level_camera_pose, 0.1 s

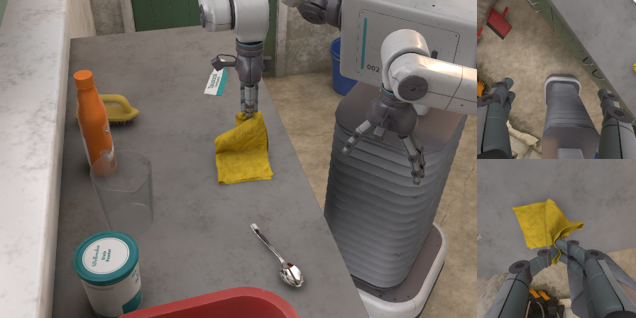R 19 716 1012, 0 100 -3, 0 3 100, 0, tips 0 -6 147, 12 6 147, -12 8 148. L 280 701 812, 0 100 0, -84 0 55, 126, tips 0 75 146, 12 -74 147, -12 -74 147. Camera 843, -1 65 76, 100 1 0
R505679503500600497500503600000t500500500i500500500m500500500 L570675453500600500416500555126t500500500i500500500m500500500

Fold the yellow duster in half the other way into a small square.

R505679503500600497496503600000t500505498i500498499m500495498
